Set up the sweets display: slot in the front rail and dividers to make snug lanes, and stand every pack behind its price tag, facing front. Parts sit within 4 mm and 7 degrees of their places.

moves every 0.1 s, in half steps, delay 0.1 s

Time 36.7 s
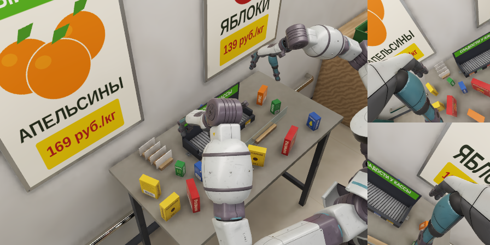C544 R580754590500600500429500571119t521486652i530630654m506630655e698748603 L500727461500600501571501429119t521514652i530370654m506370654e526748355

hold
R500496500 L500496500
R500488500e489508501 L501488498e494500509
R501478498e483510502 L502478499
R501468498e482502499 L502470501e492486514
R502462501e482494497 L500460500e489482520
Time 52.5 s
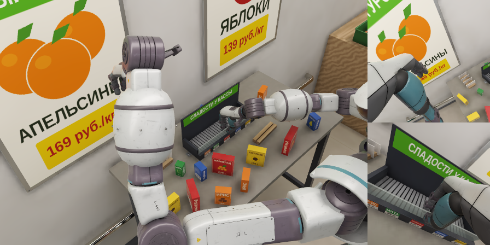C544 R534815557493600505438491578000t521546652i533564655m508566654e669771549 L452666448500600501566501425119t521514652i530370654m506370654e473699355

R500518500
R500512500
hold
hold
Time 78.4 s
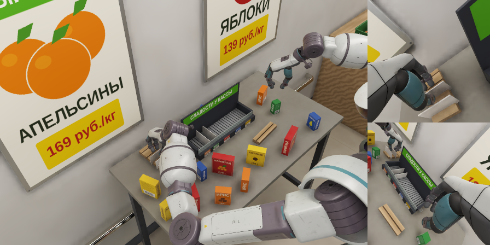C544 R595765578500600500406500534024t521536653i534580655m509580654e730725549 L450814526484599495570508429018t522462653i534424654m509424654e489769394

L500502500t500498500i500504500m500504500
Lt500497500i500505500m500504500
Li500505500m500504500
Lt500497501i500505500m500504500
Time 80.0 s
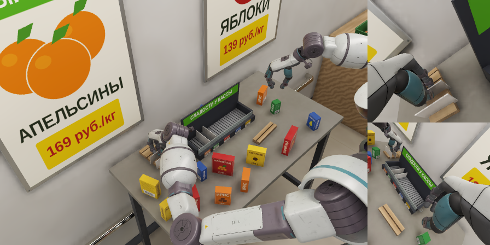C544 R595765578500600500406500534024t521536653i534580655m509580654e730725549 L450816526484599495570508429000t521453653i533436655m509435653e489769394

L510408501500502500500e481466501
L541404500500514500500
L591440499498534499500
L632480499499550498500
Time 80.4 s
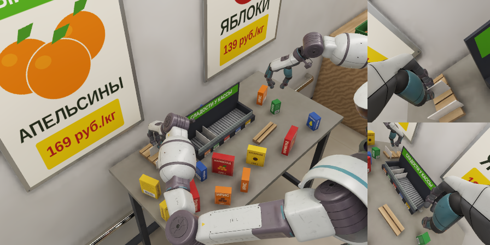C544 R595765578500600500406500534024t521536653i534580655m509580654e730725549 L452800526483599497568509427000t521453653i533436655m509435654e486764393

L645496500499556498500
L645498505499558498500e497500479
L648502510499560498500e498498491
L645502523499564498500e501498511
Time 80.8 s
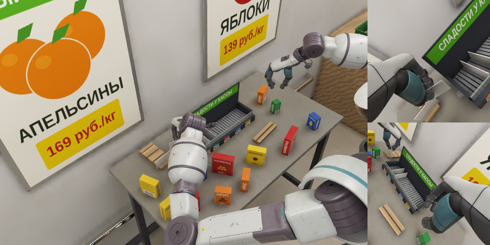C544 R595765578500600500406500534024t521536653i534580655m509580654e730725549 L484797527483598503533508406000t521453653i533436655m509435654e485764387

L641502539499568498500e504498534
L628500562499572496500
L617502584499574496500
L599500604499574496500
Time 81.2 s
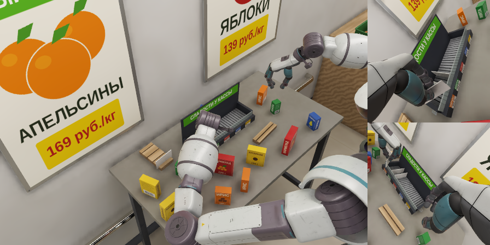C544 R595765578500600500406500534024t521536653i534580655m509580654e730725549 L508798534485599508492507401000t521453653i533436655m509435654e486764394

L582500621501572498500
L569500625501568498500
L563500624501564496500
L550502600501554496500
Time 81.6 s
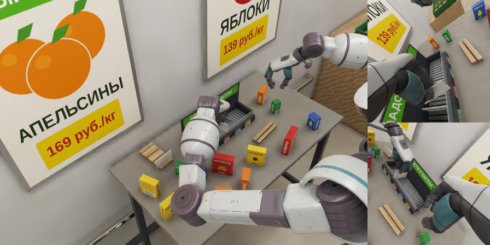C544 R595765578500600500406500534024t521536653i534580655m509580654e730725549 L525798556491599513446506416000t521453653i533436655m509435654e492760419

L534512567502536499500
L516514533502518501500
L506510510
hold
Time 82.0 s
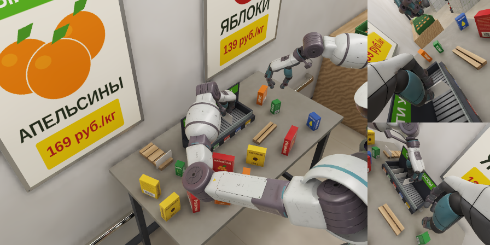C544 R595766579500600500406500534024t521536653i534580655m509580654e730725549 L533800572496599515425507434000t521453653i533436655m509435654e501759438

hold
hold
L498508508501496498500
L495520513501496496500
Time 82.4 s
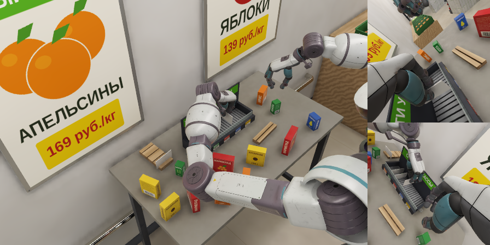C544 R595765578500600500406500534024t521536653i534580655m509580654e730725549 L533800572496599516425508434000t521453653i533436655m509435654e501759438

L496538509504496493500
L498550501508498492500
L499560496512500495500
L499554496511500499500e506532477
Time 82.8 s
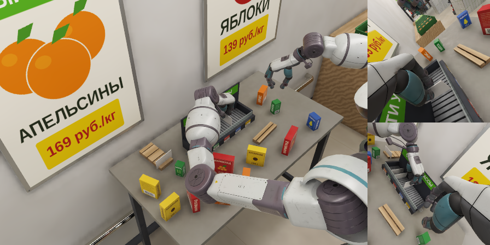C544 R595766578500600500406500534024t521536653i534580655m509580654e730725549 L533806574500598518427512433000t521453653i533436655m509435654e503763437

L500536494
L495516495
L493504494
L493504494498500501500t505474489
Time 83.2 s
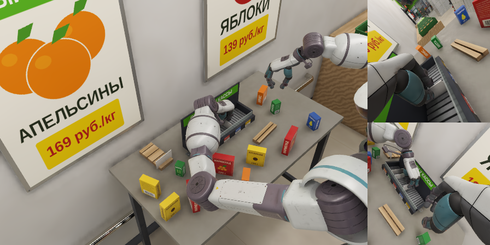C544 R595765578500600500406500534024t521536653i534580655m509580654e730725549 L532814573501597523427516434000t521453653i533436655m509435654e504768434

L499506502493500502500
L504506509490500506500
L506512510488500507500
L507516506490500506500
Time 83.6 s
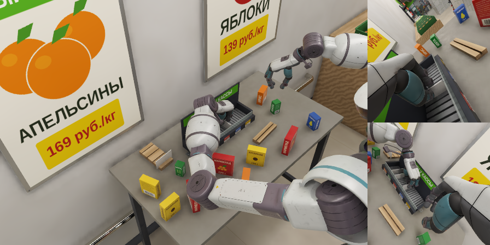C544 R594765578500600500406500534024t521536653i534580655m509580654e730725549 L532815573499598519427512433000t522453653i533436655m509435654e504766435

L503512503495500503500
hold
hold
Lt502486495i498507497m499506497
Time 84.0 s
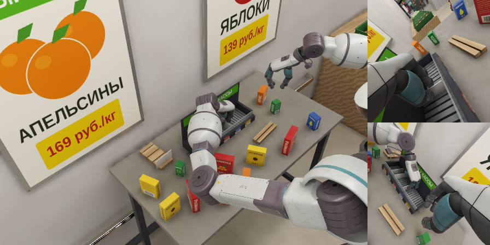C544 R595765578500600500406500534024t521536653i534580655m509580654e730725549 L533817573496599515426507433000t522453653i533436655m509435654e505765438

L502500501t500501500i500501500m500501500
Li500499500m500499500
hold
Lt500499500i500499500m500499500
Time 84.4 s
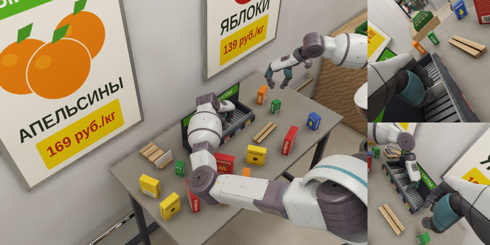C544 R595766578500600500406500534024t521536653i534580655m509580654e730725549 L533817573496599515426507433001t521456653i533435655m509434654e505765438

L498498499t501500500i500499500m500499500
L498486499t500504500i500494500m500494500
L497468497500496500500t500509500i501486501m500488500
L486446476500486500500t500511500i500485500m500487500
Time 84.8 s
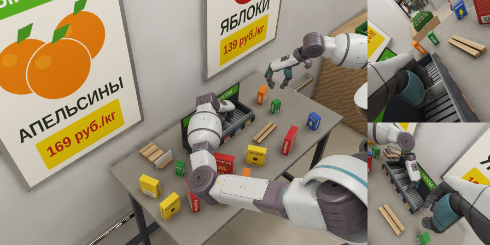C544 R595766578500600500406500534024t521536653i534580655m509580654e730725549 L533816573496599515426507433004t522456653i533433655m509432654e505765438

L470434449500472500500t500507500i500491500
L453448418500456500500t500502500
L442468396500444500500t500499500e438498374
L435488384500438500500
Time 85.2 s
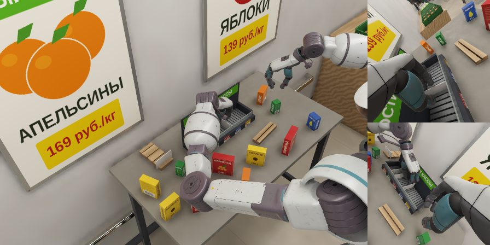C544 R595765579500600500406500534024t521536653i534580655m509580654e730725549 L527805565493599514440507421026t522466653i534420655m509419654e496762427

L430490387500436500500t500499500
L424496394500434500500
L413496405500434500500
L397492419500434500500
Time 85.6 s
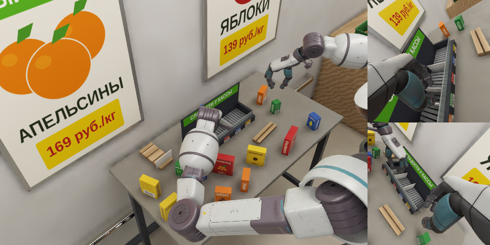C544 R595765578500600500406500534024t521536653i534580655m509580654e730725549 L513803541488599510480508402025t522465653i534420655m509419654e488764400

L385492433498434501500
L377494449498436501500e493496463
L373496463498438501500e493494480
L367494472499440502500e496494493
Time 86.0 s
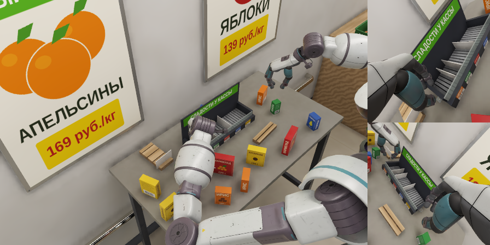C544 R595765578500600500406500534024t521536653i534580655m509580654e730724549 L491801527485599504525508403025t522465653i534420655m509419654e486765386

L368496474499442502500e499496504
L380512475499446504500e502502509
L400532478497454503500e505508512
L437542488498470501500
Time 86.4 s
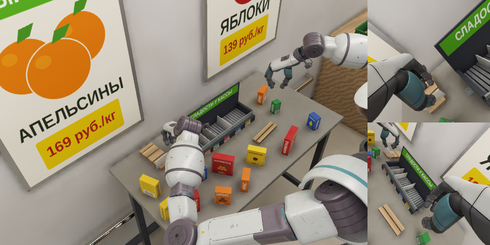C544 R595765578500600500406500534024t521536653i534580655m509580654e730724549 L465800520485599499560508421025t522465653i534420655m509419654e485764385

L470536496
L494526500
L500512500499500502500
hold
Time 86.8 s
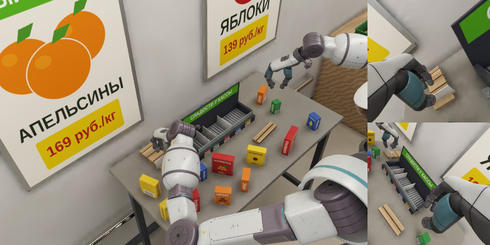C544 R595766578500600500406500534024t521536653i534580655m509580654e730725549 L457808518485599496570508429025t522465653i534420655m509419654e487766386

hold
hold
hold
L500516500t500498500i500503500m500501501
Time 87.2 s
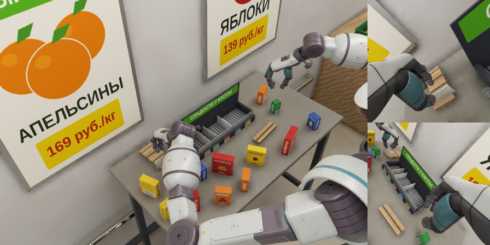C544 R595765578500600500406500534024t521536653i534580655m509580654e730725549 L457807518484599496570508429025t522465653i534420655m509419654e487767386

L501532498t500495500i500506499m500504500
L501544498i500506500m500505500
L498538499t500496500i500506500m500505500
L500528500t500496500i500505500m500505500
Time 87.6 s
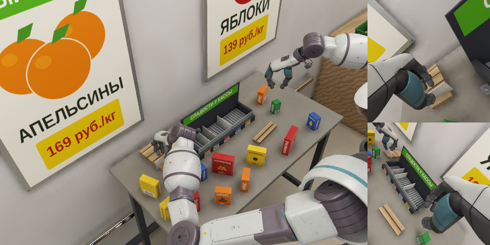C544 R595766578500600500406500534024t521536653i534580655m509580654e730725549 L457813518484599495570508429017t522461653i534425655m509423654e488769386

L500516500t500496500i500506500m500505500
Lt500496500i500506500m500505500
Lt500496500i500506500m500505500
Lt500496500m500505500
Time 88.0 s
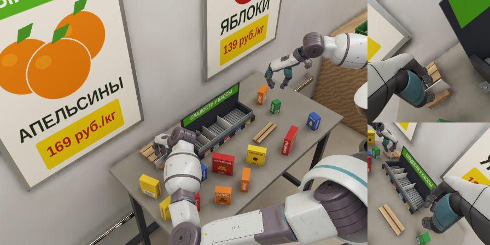C544 R595765578500600500406500534024t521536653i534580655m509580654e730725549 L457816518484599496570508429006t522456653i534431655m509429655e489770386

Lt499496500m500505500
Lt500495499i499504499m500502499
Lt501485494i498509496m499505496
Lt503476490i497513494m499509494
